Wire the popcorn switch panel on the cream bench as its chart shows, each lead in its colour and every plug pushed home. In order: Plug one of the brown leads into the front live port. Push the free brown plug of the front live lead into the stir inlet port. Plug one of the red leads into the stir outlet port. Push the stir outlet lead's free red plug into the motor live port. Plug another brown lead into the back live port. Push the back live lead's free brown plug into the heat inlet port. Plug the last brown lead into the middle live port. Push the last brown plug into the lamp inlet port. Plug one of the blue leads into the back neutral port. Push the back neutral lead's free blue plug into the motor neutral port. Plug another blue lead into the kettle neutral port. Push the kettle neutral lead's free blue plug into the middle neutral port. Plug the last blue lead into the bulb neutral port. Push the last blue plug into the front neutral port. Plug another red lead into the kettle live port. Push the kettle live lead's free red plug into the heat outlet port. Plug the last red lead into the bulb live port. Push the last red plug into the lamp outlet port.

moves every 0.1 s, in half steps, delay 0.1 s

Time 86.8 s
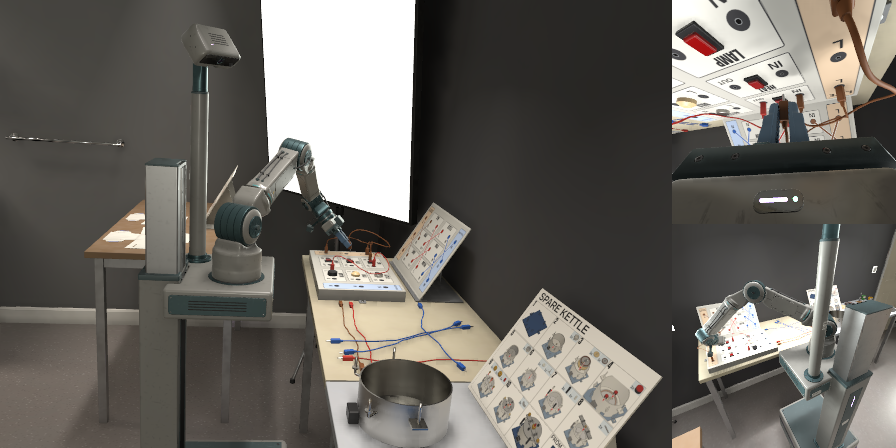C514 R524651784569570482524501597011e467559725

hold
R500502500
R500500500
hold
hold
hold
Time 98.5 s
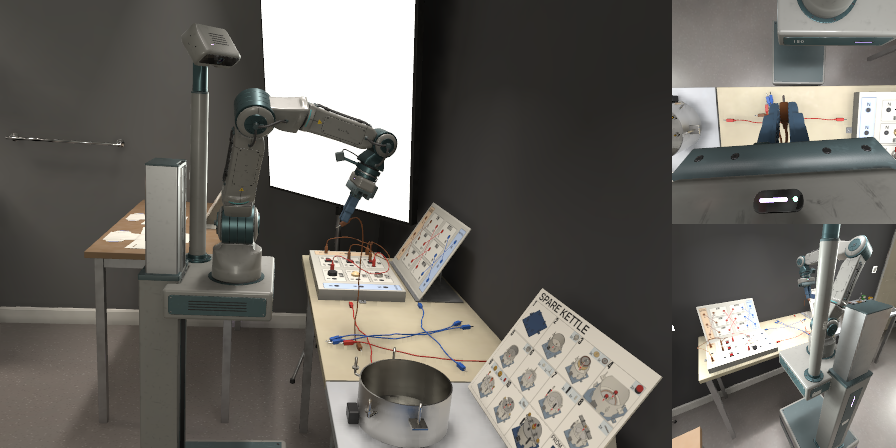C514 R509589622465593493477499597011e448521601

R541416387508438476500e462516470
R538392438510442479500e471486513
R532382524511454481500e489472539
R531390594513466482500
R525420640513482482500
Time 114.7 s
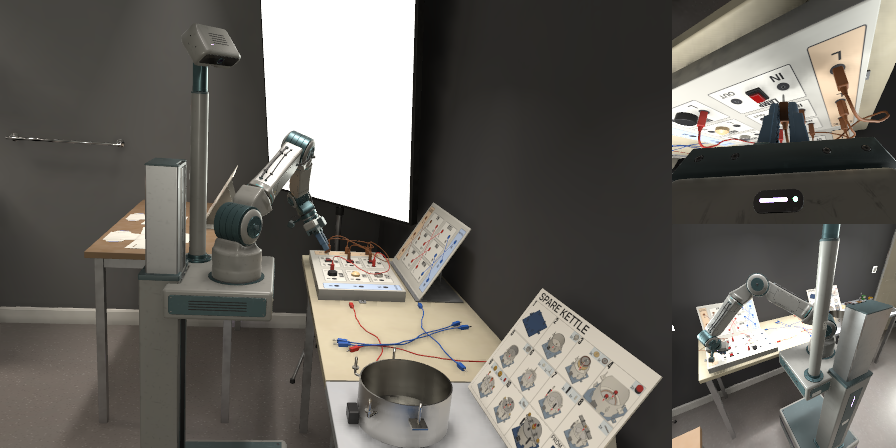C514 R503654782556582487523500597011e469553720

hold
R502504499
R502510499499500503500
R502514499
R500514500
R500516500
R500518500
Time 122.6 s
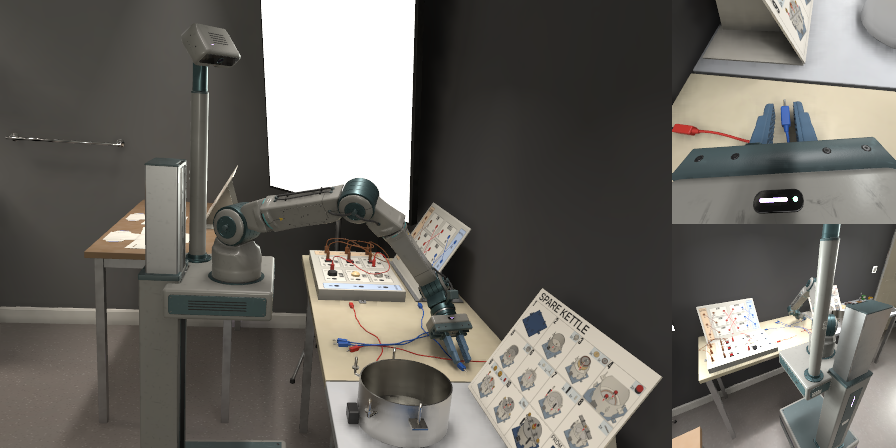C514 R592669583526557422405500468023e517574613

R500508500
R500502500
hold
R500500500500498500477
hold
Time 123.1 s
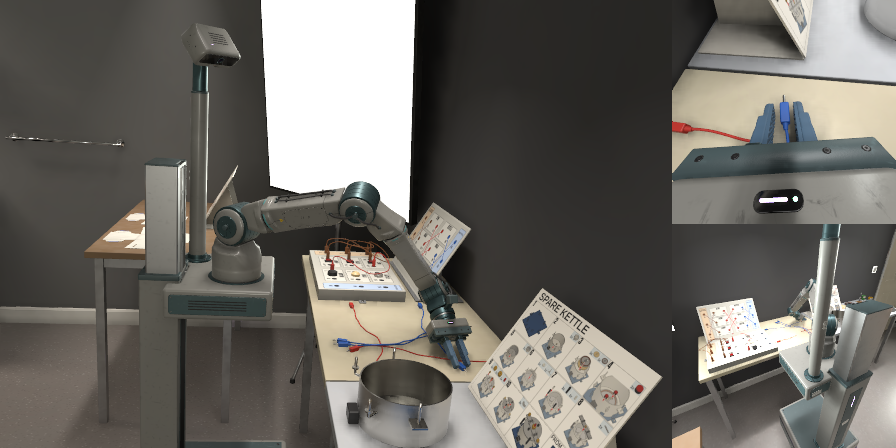C514 R592671583526557422405500468023e518575613

hold
hold
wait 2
R498486505502502499500
R497468513503504501500e492480497
R494438523508512503500
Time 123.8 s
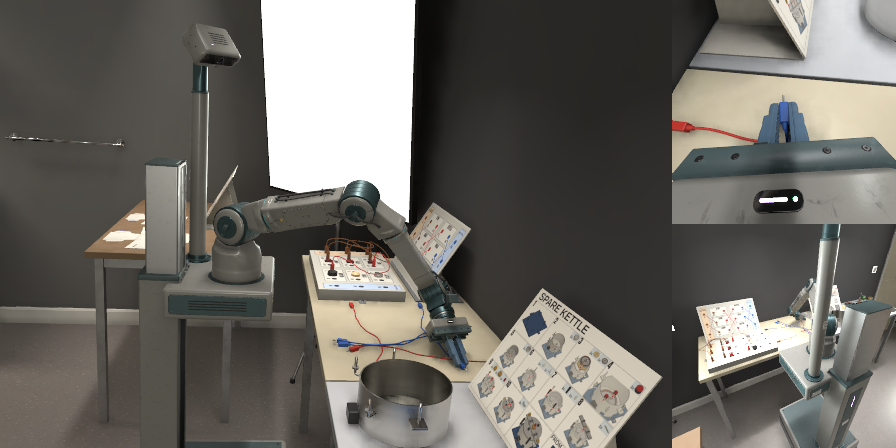C514 R592670584526558423405500468011e518574613

R488418533513520504500
R482396548518532504500
R476386562525542505500e480446513
R473384575529546503500e480452515
R470388583530548502500e484458517
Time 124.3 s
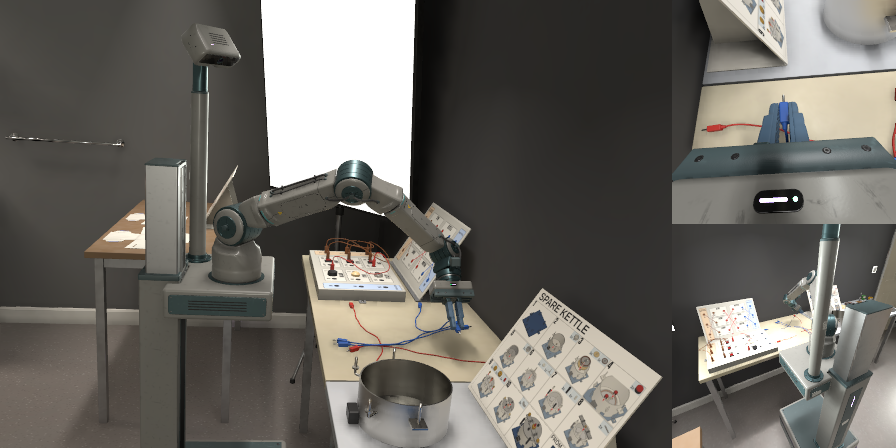C514 R588646596506570429400501492011e513562616

R470392594531550500500e488462524
R471396605530550498500e489466526
R469402610529550496500
R470406617529550492500
R472410625529550490500
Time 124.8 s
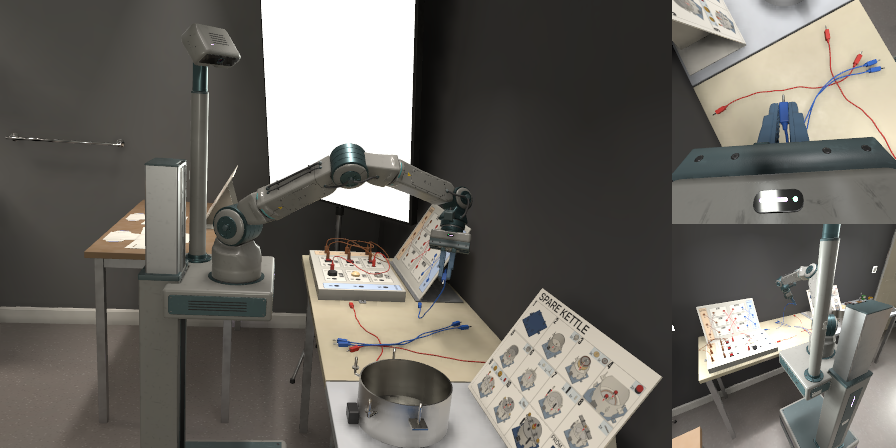C514 R580621620483586452406500534011e509552621

R473414631528550488500
R475420636526550485500e483468529
R478424642525550483500e482468530
R478432646524550481500e480466535
R481436651522550477500e476462541
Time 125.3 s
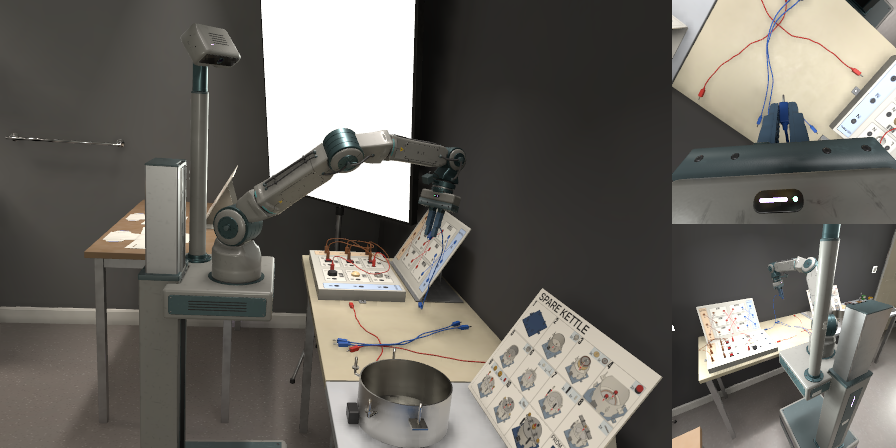C514 R574600654482596481428500570011e505543629

R485432650519550477500e474460545
R486422640517548476500e471460549
R490402608514548475500e464458543
R490388568510546477500e456458532
R488396511508544480500e449456510
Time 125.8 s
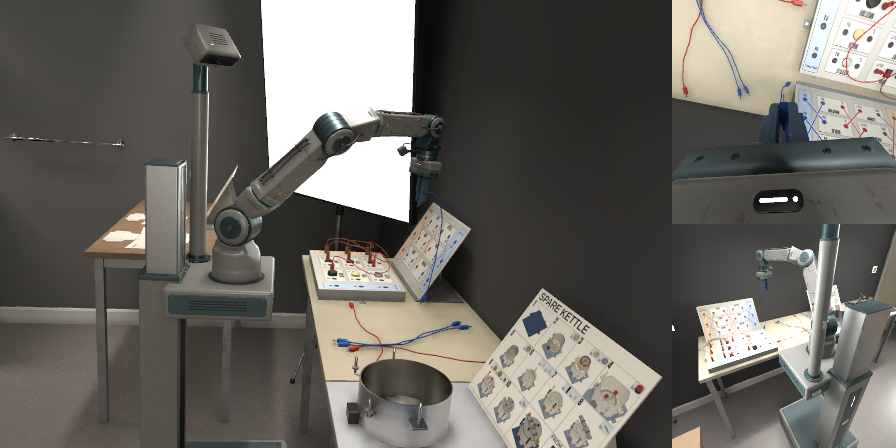C514 R570580687500600499464501593011e498533640

R486420464504542487500e444460488
R485454436503538492500
R484480429501536497500
R483496428500534500500
R484500430498534501500
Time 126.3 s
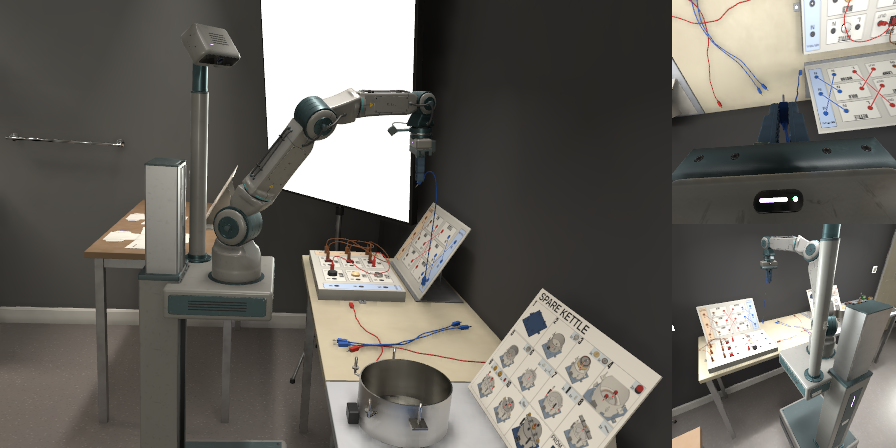C514 R566566677509600501498500600011e485523638

R485500427498534501500
R486500429500534500500
R488502428500534500500
R487510430500534500500
R489540434498534501500
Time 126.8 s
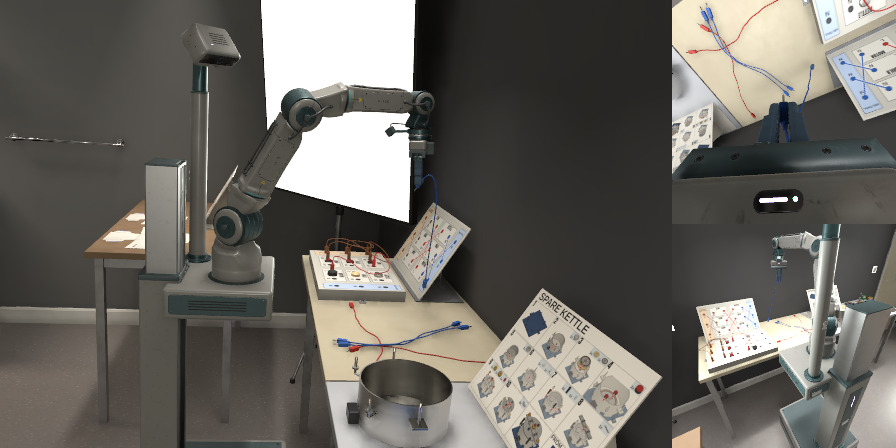C514 R563566658509600498527500596011e475518634

R489568447498534501500e480494483
R487584493499532498500
R488586547497532495500
R488588590493528490500
R490588608487524484500
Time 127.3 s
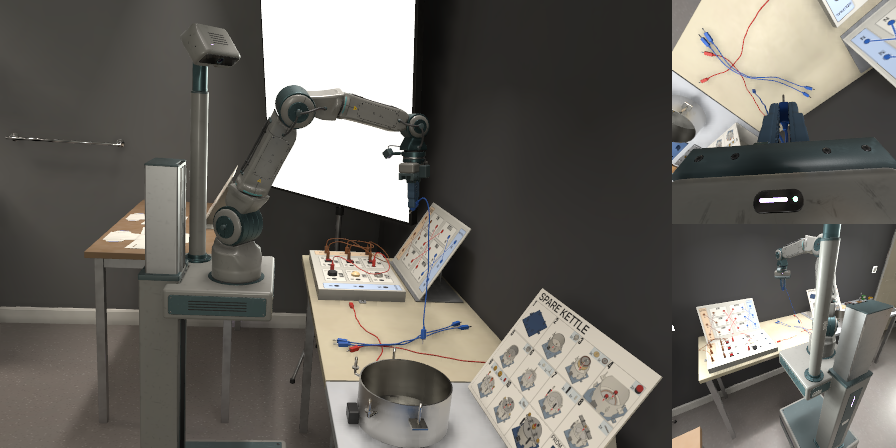C514 R560584656510599494554500584011e471516633

R492572612485522479500
R490552617480520474500
R486546622477518473500e528512564
R483552621477518473500
R484568609476518476500
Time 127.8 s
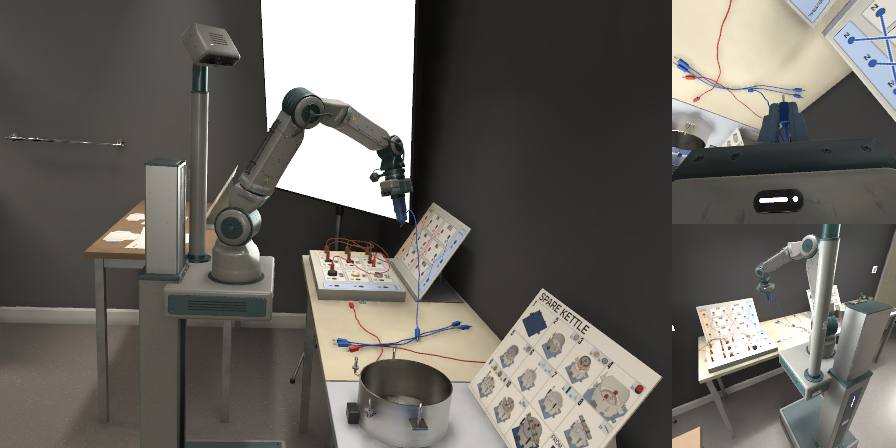C514 R557601686526593475568501573011e475517648

R482584597477518478500
R485610575481514481500
R489630553486510487500e564564573
R491648531492506493500e569572559
R493652522e565576552
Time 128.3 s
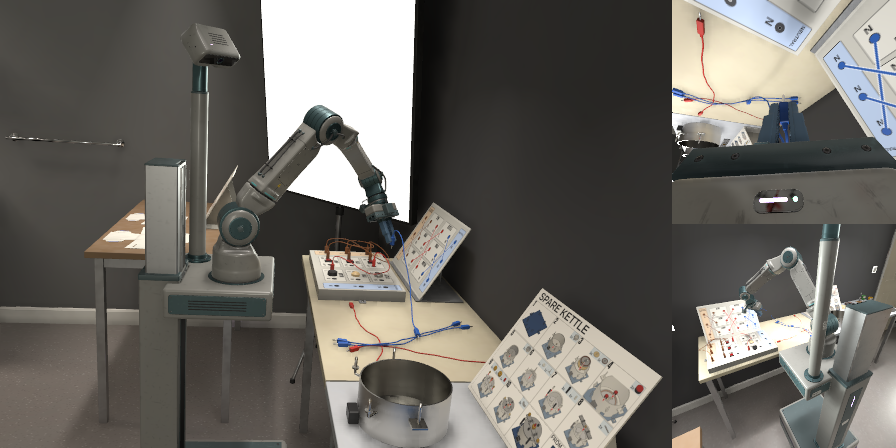C514 R554627706536582456577500564011e490529669

R493634513e551566543
R496606505e538554530
R500566500
R500536500
hold
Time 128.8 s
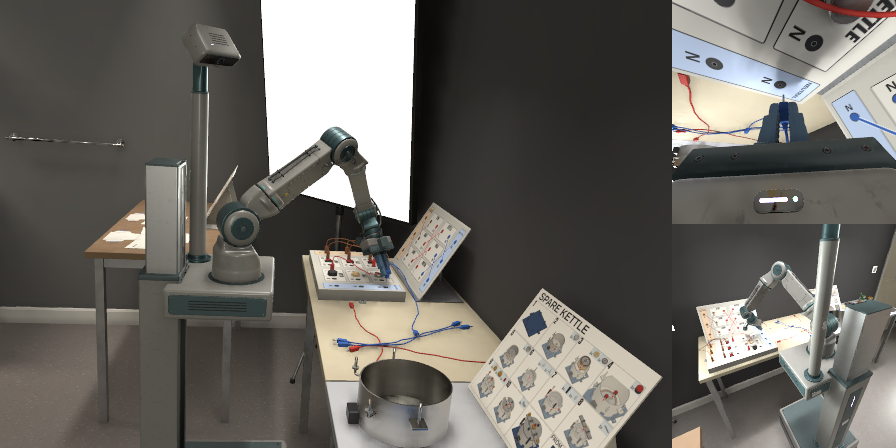C514 R554654708537582456577500564011e502545679

hold
R499500498
hold
R500500500
hold
R499502498
R499506494501500502500
R499510494
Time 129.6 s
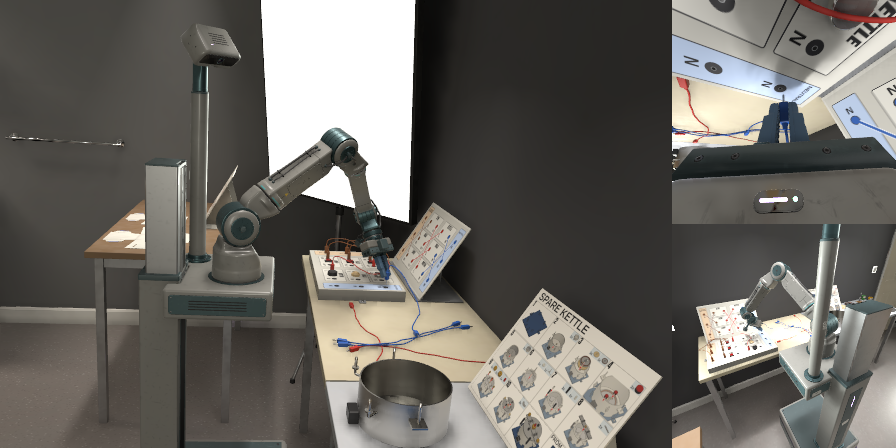C514 R553655708537582456577500564011e502545679

R500514496
R499516498
R499518498
R499520498
R500522500502500499500
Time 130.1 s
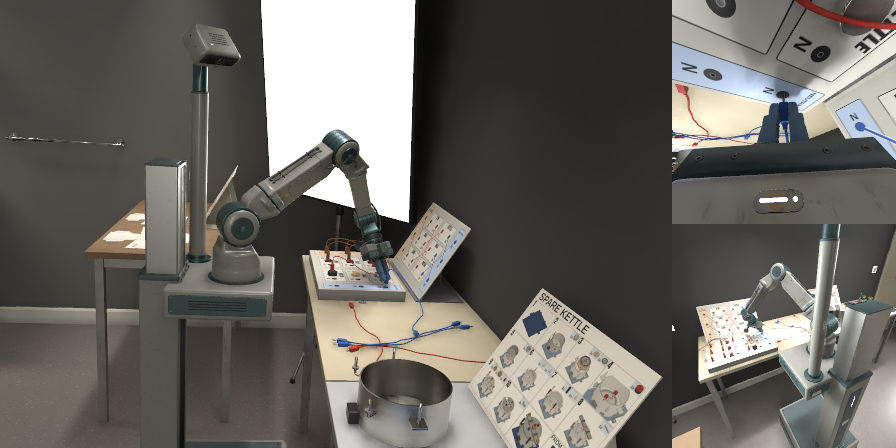C514 R553658707536582456577500564011e504547679

R500526500
R500528500
R500530500
R500526500
R500528500
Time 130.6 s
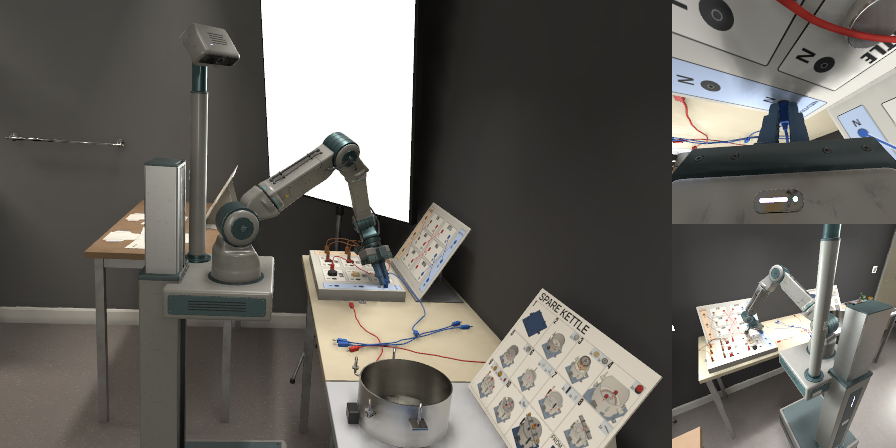C514 R553661707537581456577499564011e504549681

hold
hold
R500520500
R500512500
R500506500
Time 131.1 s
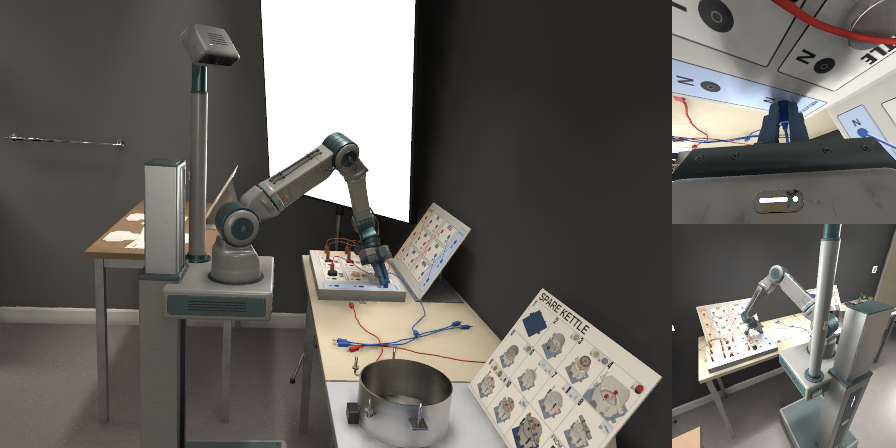C514 R553661707538581455577499564011e504549682

R500500500
R500498500
hold
hold
R500498500500500500516
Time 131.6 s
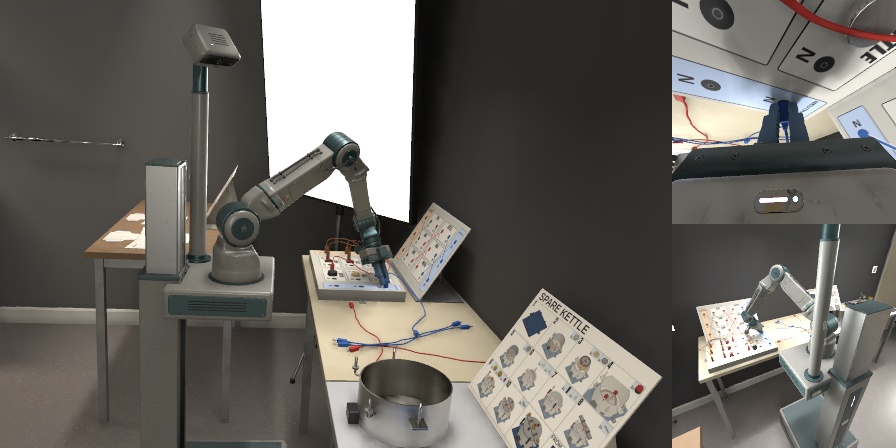C514 R553661707536582457577500564011e504548681

hold
hold
hold
R498496501
R496490505e501496493
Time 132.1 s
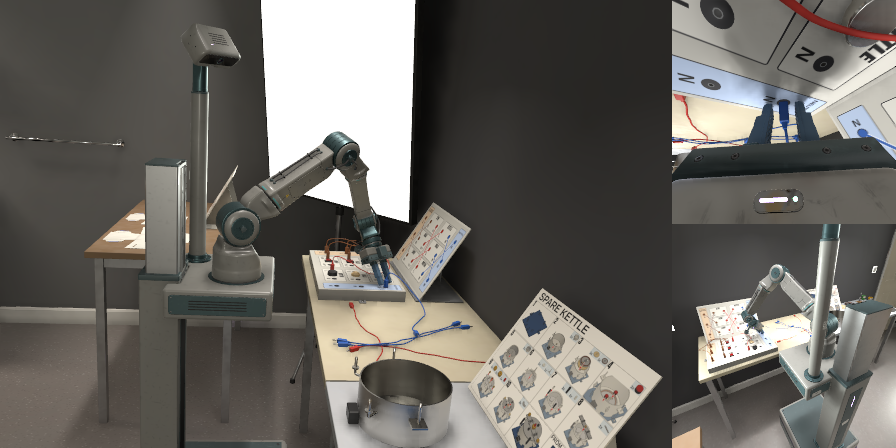C514 R553661707536582456577500564027e504548681

R493476508
R491460509
R489438514500500500509
R486418516
R488414508505506504500
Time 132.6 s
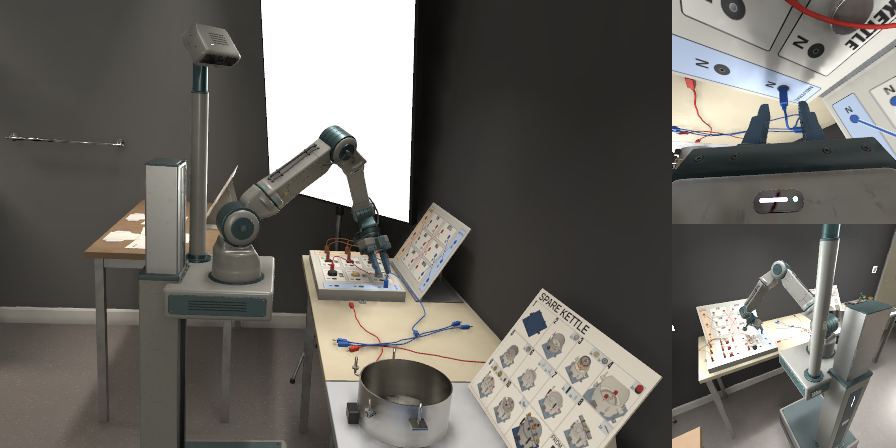C514 R551651710536582457577500564036e501544679

R492422493509514509500
R498444474517526511500
R500470457526538516500e502480434
R504492442534548518500
R507506431541554519500
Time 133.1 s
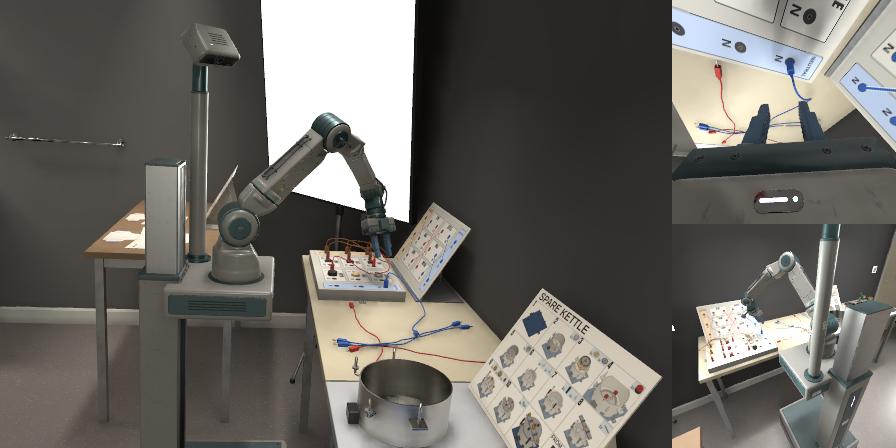C514 R549637705520591463588499547036e496534669

R511514425544558516500
R513518421547558512500
R516520418548558507500
R519518414549558499500e484494387
R522518412547558496500e479498385
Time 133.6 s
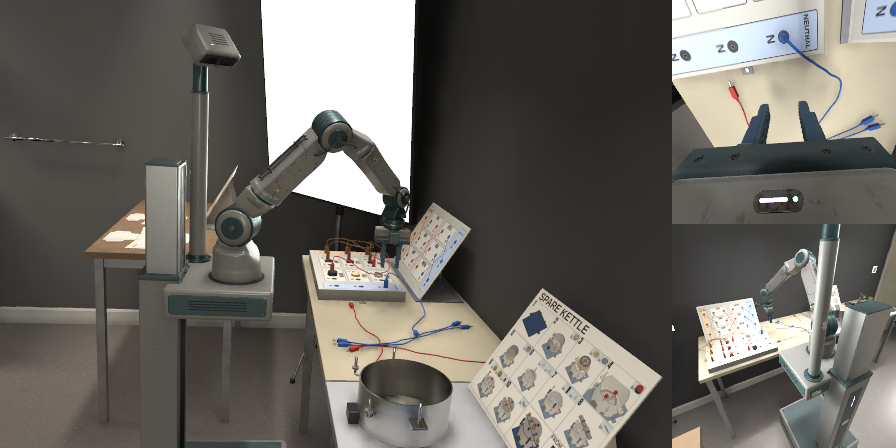C514 R552641685500600498600500498036e496531645

R526518410547558491500e475504385
R528516409546558485500e468508386
R529514408545558482500e462514382
R530514406542558476500e461526381
R532518405540558473500
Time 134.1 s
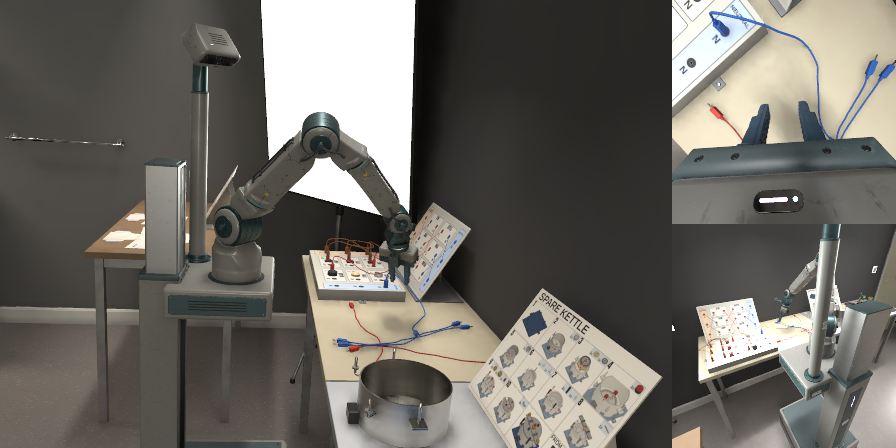C514 R559645662520592534586500449036e489532616

R532524400536558470500
R533528398533558467500
R532536400527552466500
R528546409520544469500
R521552426513532478500
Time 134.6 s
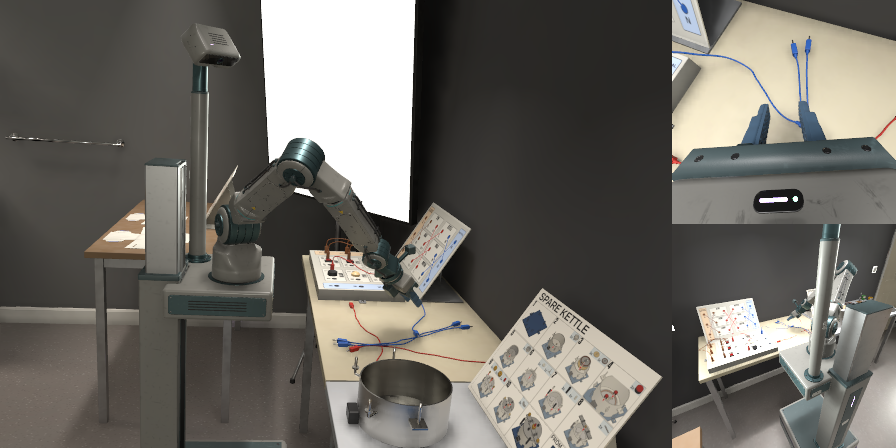C514 R567653637561570538553500415036e479547585

R515550450508520485500e491580444
R509542469504510491500e499558467
R504532482e503538483
R503520492e503520492
R501508497e500508496
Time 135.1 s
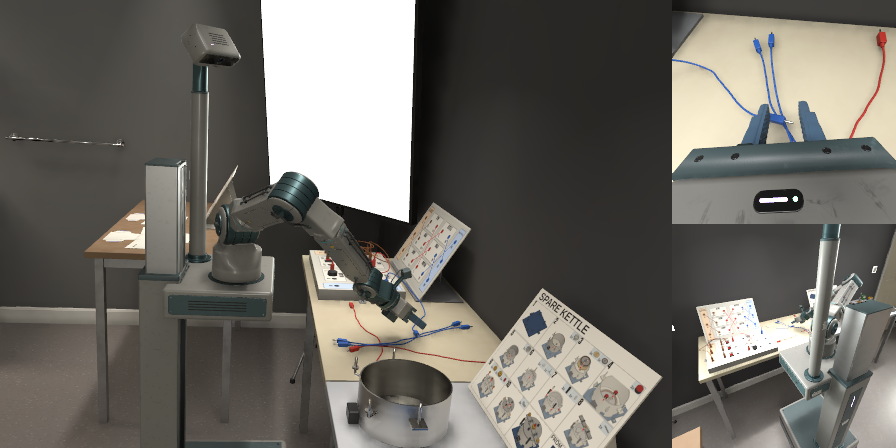C514 R569663627572561533542500409036e476566571

hold
hold
hold
R501490502500510500500
R505476504500520500500
R508454507498536501500
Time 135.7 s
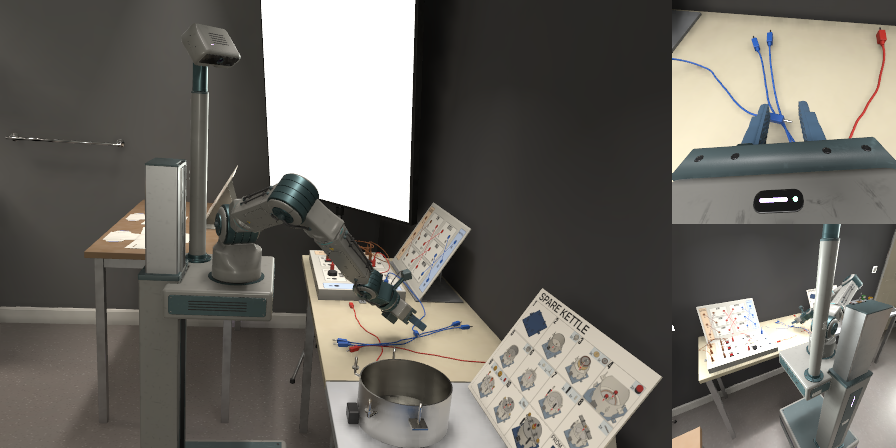C514 R569663627572561532540500408036e477566571

R509438509498550501500
R509426509498566501500
R509424509498574501500
R507442505498580501500
R501466502498582501500
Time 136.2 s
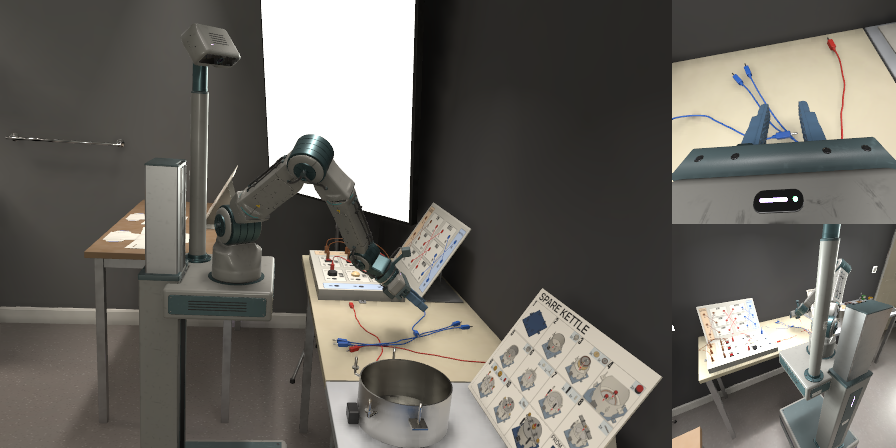C514 R572648629579561496495500400036e485543595

R497496499498582501500
R494514496498582501500
R492526497498582501500
R490530498498582501500
R489532501499580503500e571570547
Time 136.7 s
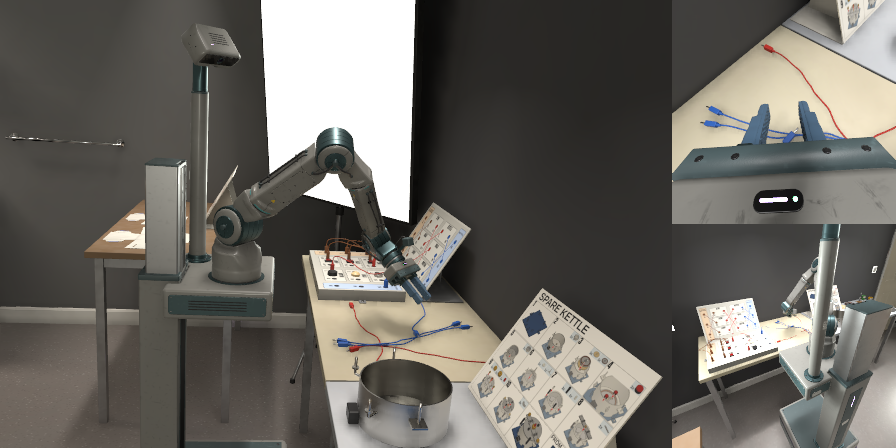C514 R572646628558560446432501427036e501543617

R488532504499578503500e564574541
R490538507499570503500e558576538
R491544509498558501500e549572533
R493548508500540500500e539564523
R496548506500526500500
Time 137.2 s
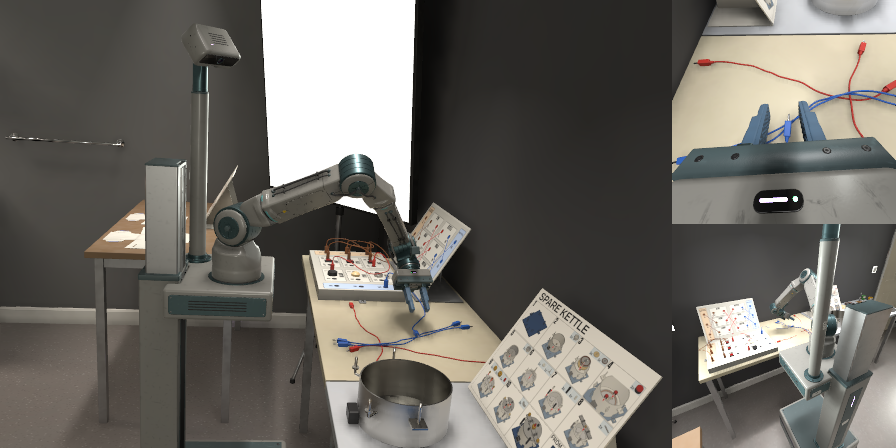C514 R570654630515561422402500481036e516561628

R500538504
R502526504
R501514502499500498500
hold
R500500500500500500500
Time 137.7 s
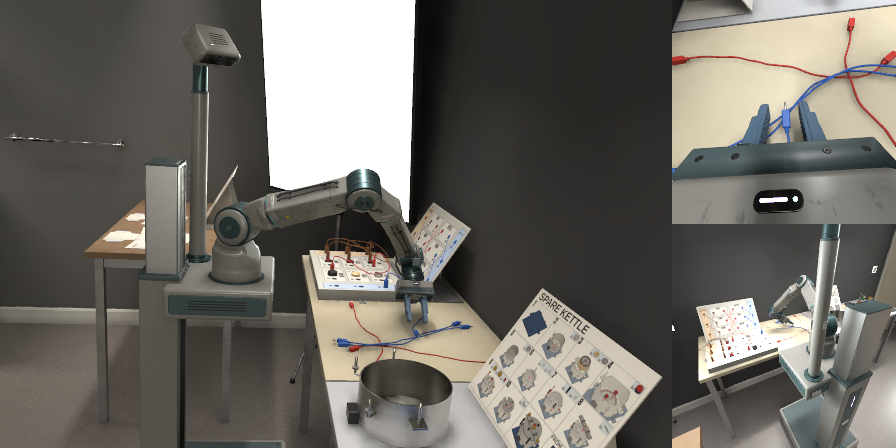C514 R569663631506561421400500493036e521569630

hold
hold
R500510500500500500487
R499518498
R498528496
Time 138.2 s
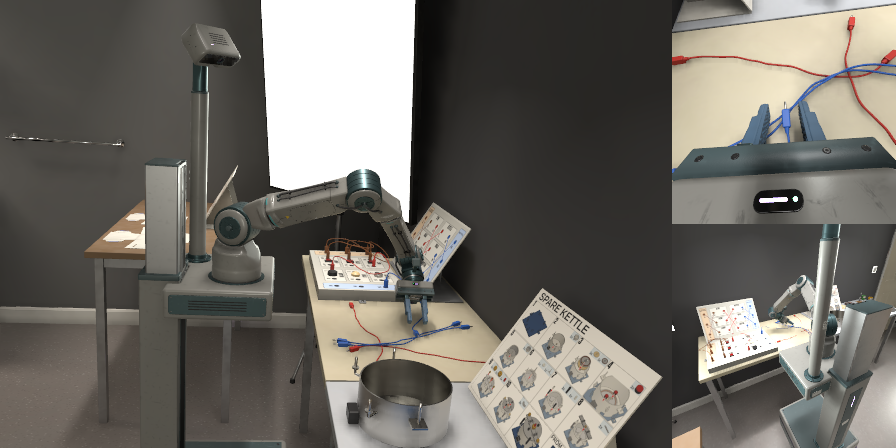C514 R569663631506561421400500493024e521569631

R498532496
R499528498
R500518500
R500508500
hold
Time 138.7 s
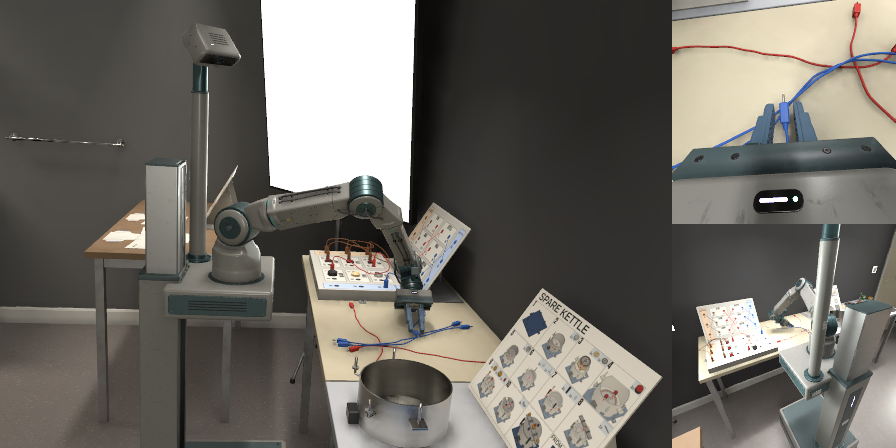C514 R569670630506560421400500493023e523574631

R500500500
R500500500500500500477
hold
hold
hold
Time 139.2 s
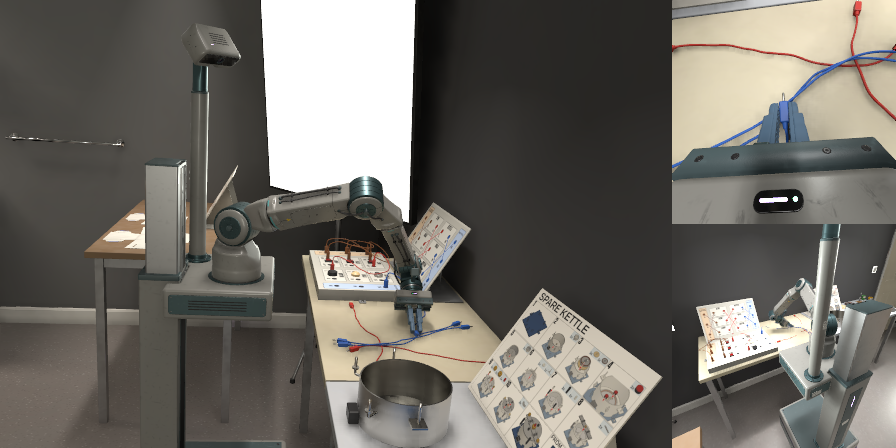C514 R569670630506560421400500493011e523574631

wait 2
R498490501
R496476505503500501500
R492454511505500502500e485464488
R489434519510500502500e475448481
R482412531523500502500e459422467
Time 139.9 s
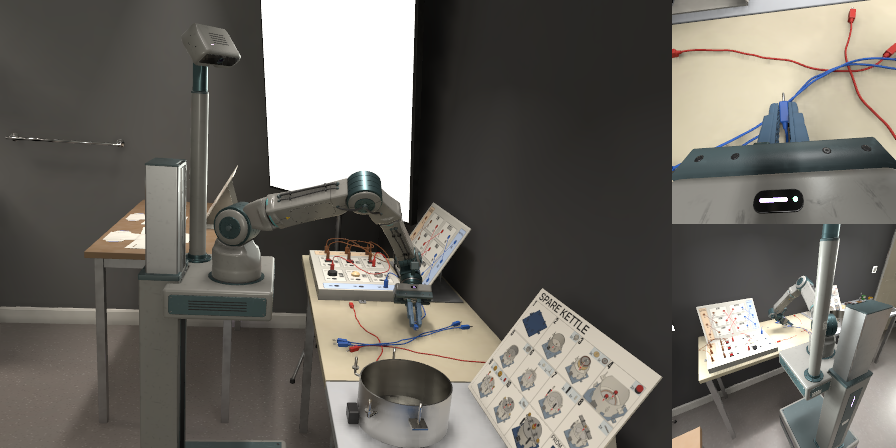C514 R568664632506562422400500493011e521570630

R474398541539500502500e440406450
R464396552556500505500
R457404565566500506500
R449424580564500507500
R441446591560500507500e442464440
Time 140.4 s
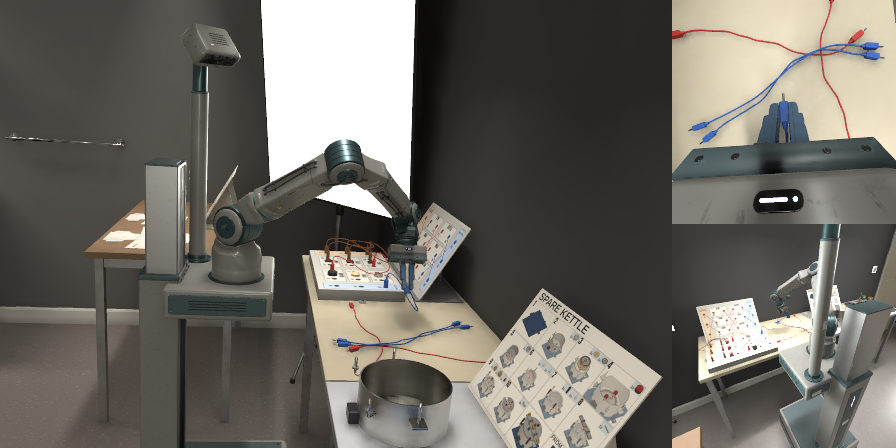C514 R560640644504589454400500492011e506549618

R433470602555500506500e458484449
R429482606550500506500e471496456
R426490610547500505500e482504464
R427492612548500507500e489512465
R427494612548500507500e493518465
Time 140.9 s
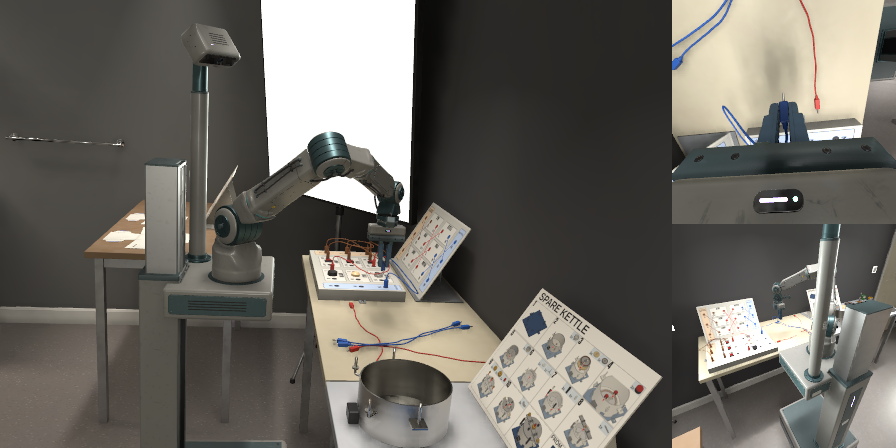C514 R543634670500600496400500491011e496544606

R426494610547500505500e499526467
R424496611547500505500
R426496610549500504500
R428500609550500506500
R430504605547498505500
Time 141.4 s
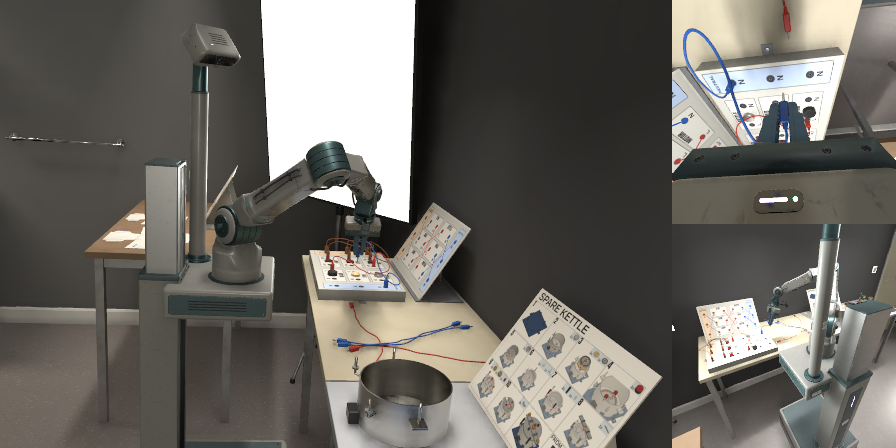C514 R524633698496593536400500490011e496549600

R437520593546498506500e526526507
R446540579541500506500e527514522
R461560556534500505500e530512532
R474572536526500502500e534516536
R485570519516500501500e532516535
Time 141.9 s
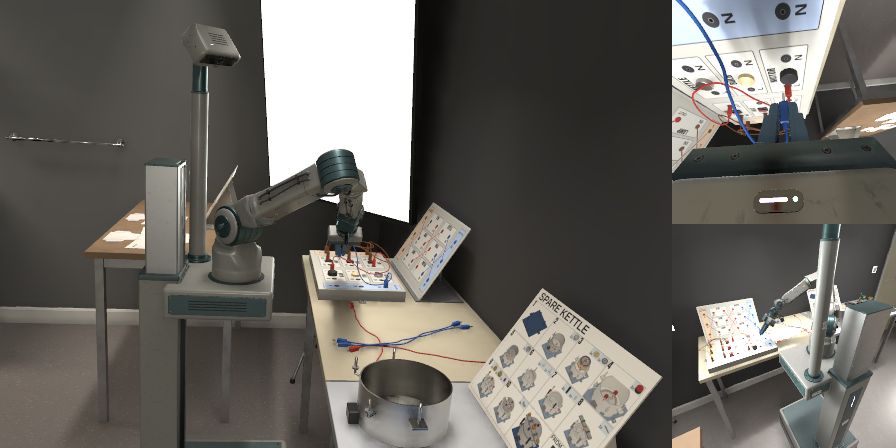C514 R511642717492576565401499489011e502553603

R493560508509500500500e527514531
R497542504
R500526500
hold
hold
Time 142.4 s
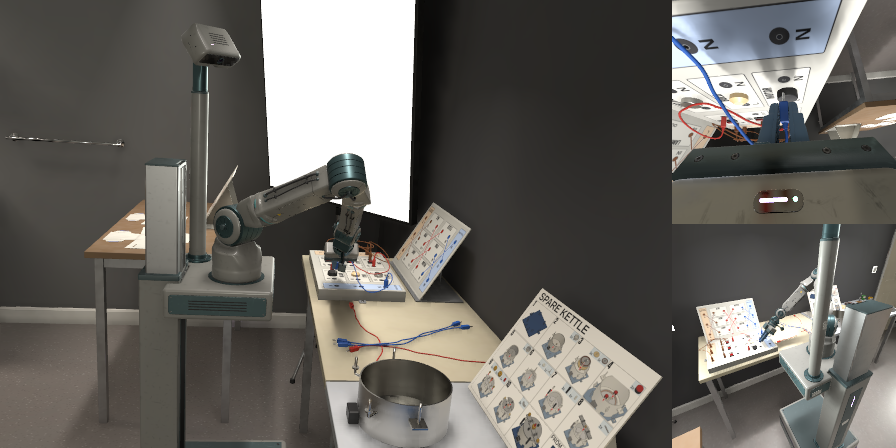C514 R510654719492572569401500489011e508557610

R500500500
hold
hold
R498504501
R496508502
R496510502498500501500
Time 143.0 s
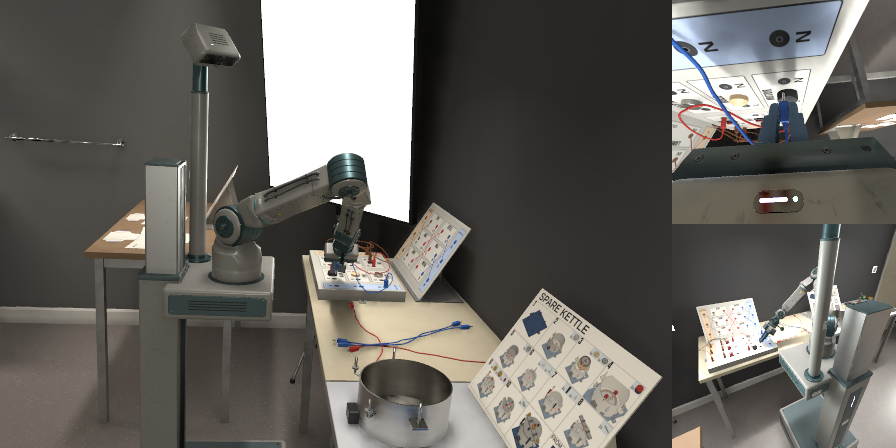C514 R510655719492572569401500489011e508557611

R496510502
R499514503
R498520501
R500522500
R498522501
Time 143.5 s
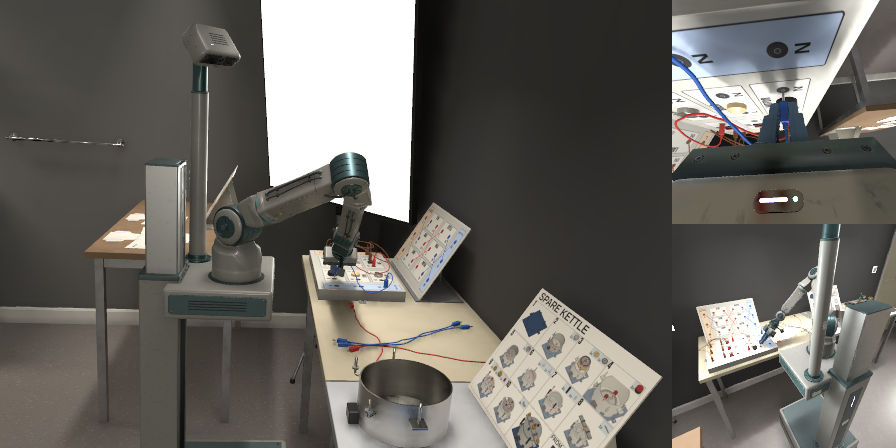C514 R509658719492572568401500489011e510557614

R500522500
R499526498
R500526500
R500528500
R500524500
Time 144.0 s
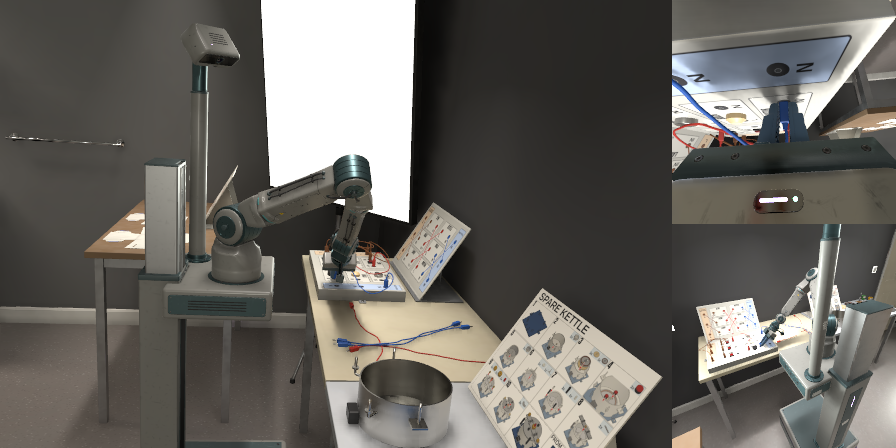C514 R509662720492571570401500489011e512558617

R500526500
hold
R500526500
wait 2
R500518500
R500512500
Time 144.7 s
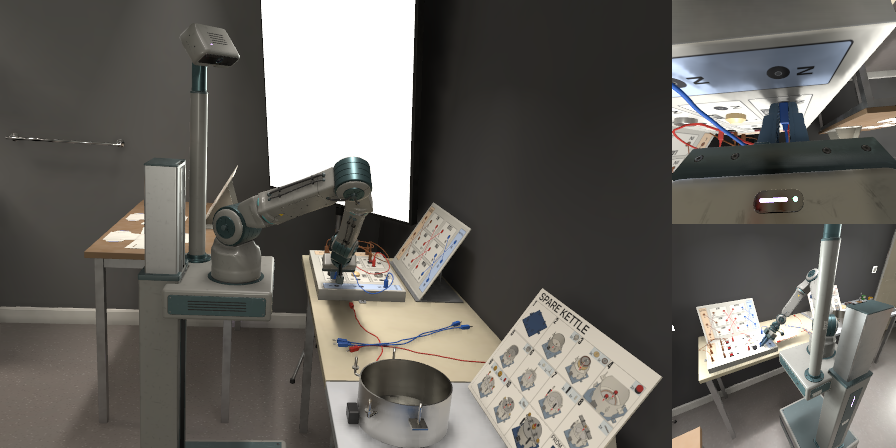C514 R509663720493570571401501489011e512560616

R500506500
R500500500
R499498498
hold
hold
